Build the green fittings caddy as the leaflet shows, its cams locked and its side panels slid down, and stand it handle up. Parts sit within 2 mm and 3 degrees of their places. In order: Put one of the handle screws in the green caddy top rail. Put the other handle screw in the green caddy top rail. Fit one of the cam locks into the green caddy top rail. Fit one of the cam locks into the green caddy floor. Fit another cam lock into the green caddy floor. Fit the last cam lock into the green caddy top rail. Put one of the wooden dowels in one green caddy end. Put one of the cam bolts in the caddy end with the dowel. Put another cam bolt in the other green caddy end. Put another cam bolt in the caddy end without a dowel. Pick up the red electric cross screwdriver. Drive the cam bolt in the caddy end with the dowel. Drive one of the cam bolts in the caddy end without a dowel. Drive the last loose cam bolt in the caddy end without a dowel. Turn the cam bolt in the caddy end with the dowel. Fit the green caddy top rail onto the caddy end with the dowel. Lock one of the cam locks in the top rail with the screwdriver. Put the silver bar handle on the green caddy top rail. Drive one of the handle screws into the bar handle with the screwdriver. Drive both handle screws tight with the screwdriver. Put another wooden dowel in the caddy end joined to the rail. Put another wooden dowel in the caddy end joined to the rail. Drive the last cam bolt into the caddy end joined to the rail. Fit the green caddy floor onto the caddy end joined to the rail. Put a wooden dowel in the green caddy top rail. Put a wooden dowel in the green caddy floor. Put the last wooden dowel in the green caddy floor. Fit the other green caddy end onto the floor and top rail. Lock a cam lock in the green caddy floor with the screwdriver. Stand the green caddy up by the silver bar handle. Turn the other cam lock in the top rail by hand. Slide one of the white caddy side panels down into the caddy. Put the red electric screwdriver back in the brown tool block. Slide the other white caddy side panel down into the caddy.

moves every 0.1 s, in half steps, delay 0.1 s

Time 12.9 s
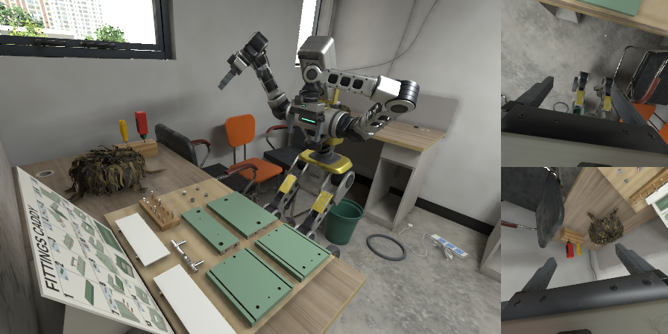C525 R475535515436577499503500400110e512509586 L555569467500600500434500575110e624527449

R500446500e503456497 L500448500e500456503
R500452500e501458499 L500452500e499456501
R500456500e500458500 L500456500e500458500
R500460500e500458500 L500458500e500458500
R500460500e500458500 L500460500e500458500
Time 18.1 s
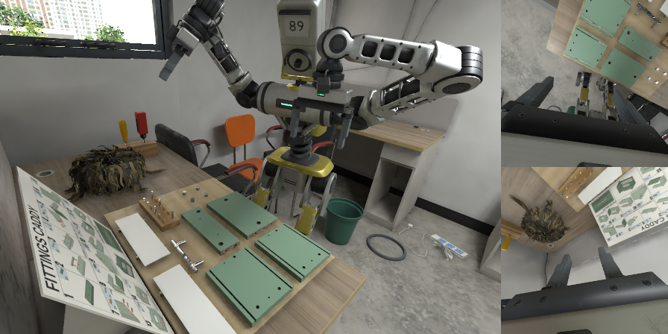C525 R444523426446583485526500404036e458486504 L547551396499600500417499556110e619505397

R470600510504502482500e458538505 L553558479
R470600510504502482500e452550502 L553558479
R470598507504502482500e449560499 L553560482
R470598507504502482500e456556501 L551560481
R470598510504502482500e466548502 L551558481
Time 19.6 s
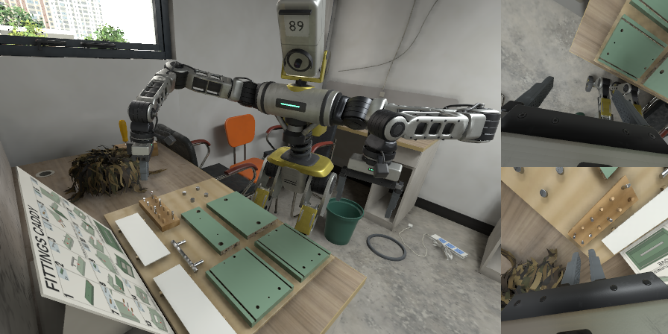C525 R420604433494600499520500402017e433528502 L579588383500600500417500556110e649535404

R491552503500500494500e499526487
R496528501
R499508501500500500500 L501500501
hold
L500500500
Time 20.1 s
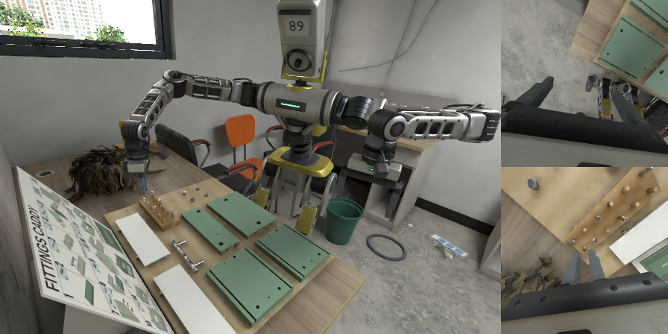C525 R418616434500600500520500402017e433534499 L579588384500600500417500556110e649535404

hold
hold
hold
R500518500
R500536500
R500540500
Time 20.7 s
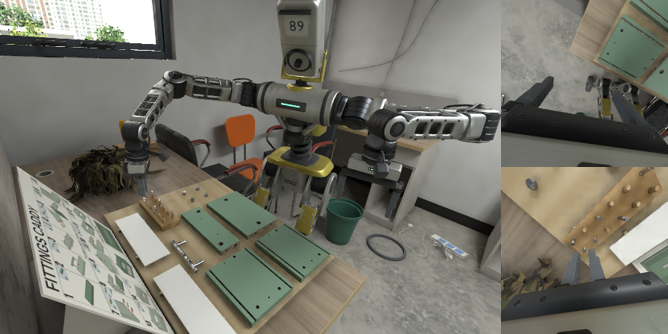C525 R418619434500600500520500402017e433535499 L579588384500600500417500556110e649535404

R499530499
R500518500
hold
hold
hold
R500500500500500500483
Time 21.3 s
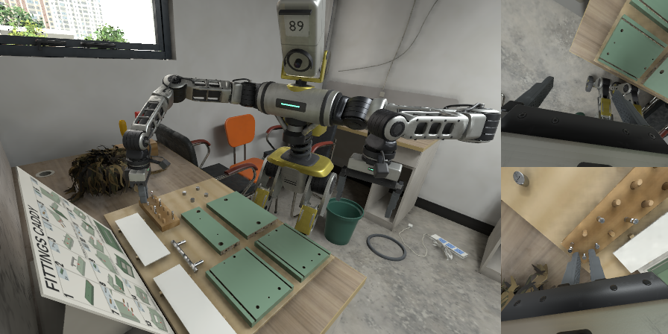C525 R418624434500600500520500402017e433538498 L579588384500600500417500556110e649535404

hold
hold
hold
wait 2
R500488500
R500476500
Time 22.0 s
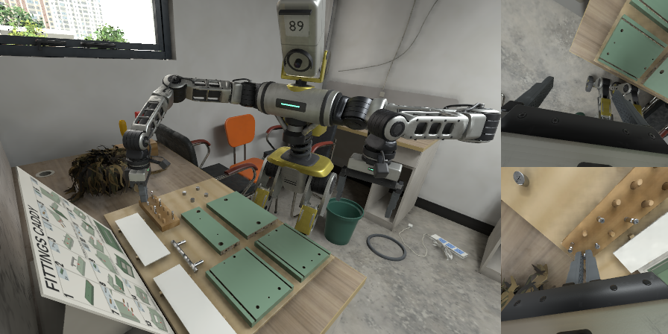C525 R418624434500600500520500402007e433538498 L579588384500600500417500556110e649535404

R500462500
R501452496
R514444478
R532442458
R553454445e519470459
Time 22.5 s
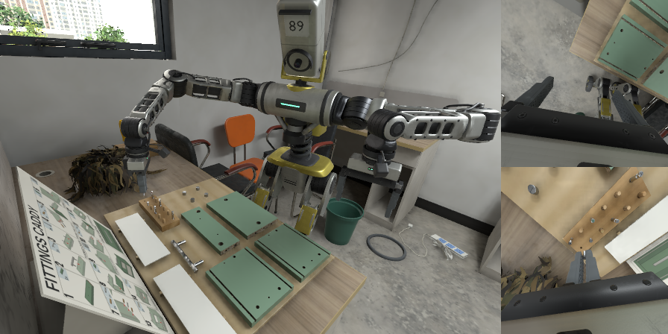C525 R420612431500600500520500402007e433534499 L579588384500600500417500556110e649535404

R570472446
R587492457
R595506471
R598512480
R599514481
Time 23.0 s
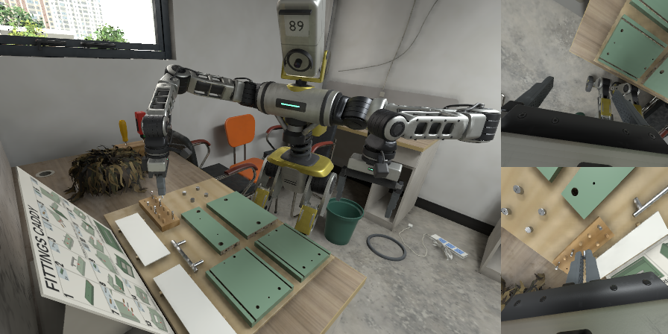C525 R441608419500600500520500402007e438529488 L579588384500600500417500556110e649535404

R599516481e523492461
R595518483
R584526485
R569536488
R540544492
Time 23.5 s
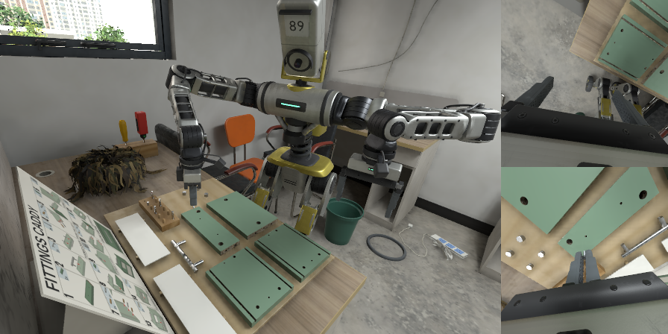C525 R466613415500600500520500402007e444528478 L579588384500600500417500556110e649535404

R514542497
R500526500
hold
hold
R500500500
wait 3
R500502500
R499504501497500500500
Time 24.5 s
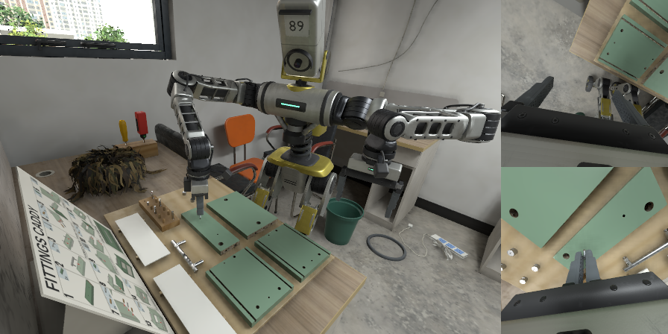C525 R469620414500600500520500402007e445532474 L579588384500600500417500556110e649535404

R499506501
R499504501497500500500
hold
hold
hold
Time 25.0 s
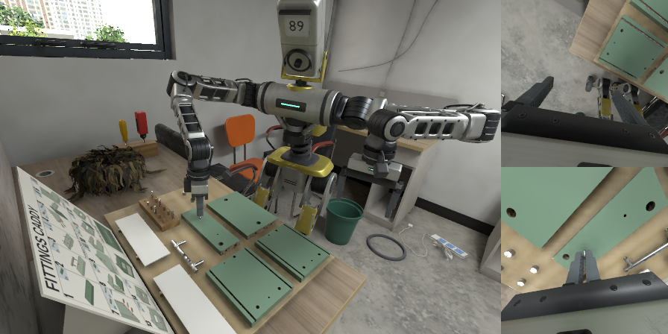C525 R469621415500600498520498402007e445533475 L579588384500600500417500556110e649535404

R499504499
R499510499
R501516499
R500522500
R500522500
hold
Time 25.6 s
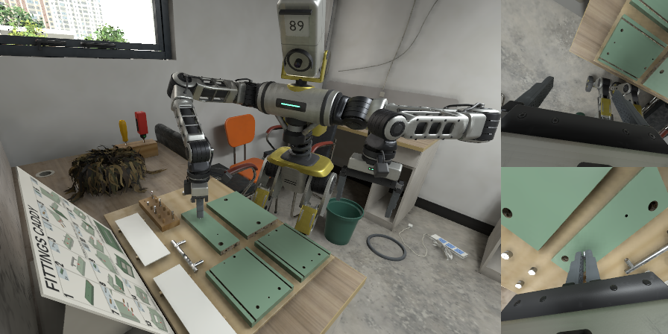C525 R469624414500600498520498402007e445534474 L579588384500600500417500556110e649535404

hold
hold
hold
R500500500500500500510
hold
hold
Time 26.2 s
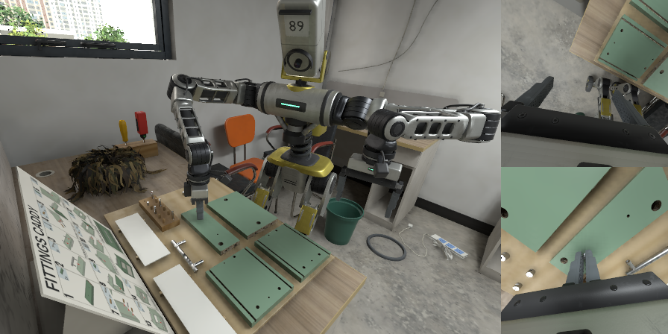C525 R469625414500600498520498402016e445535474 L579588384500600500417500556110e649535404

hold
R499484501
R499456501
R479446507
R442456518e477474542
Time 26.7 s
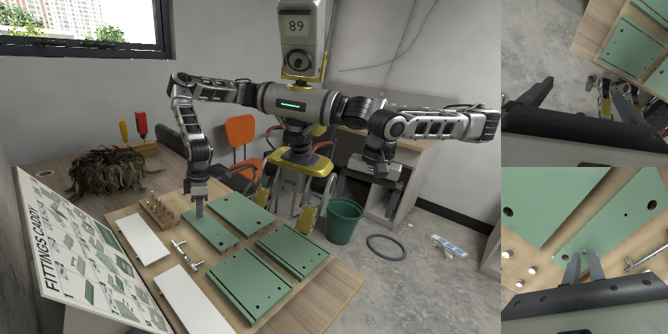C525 R469621414500600498520498402017e445532475 L579588383500600500417500556110e649535404

R413474526e471486551
R401488530e471498551
R398494530503500500500
R398496533
R398498533503500500500
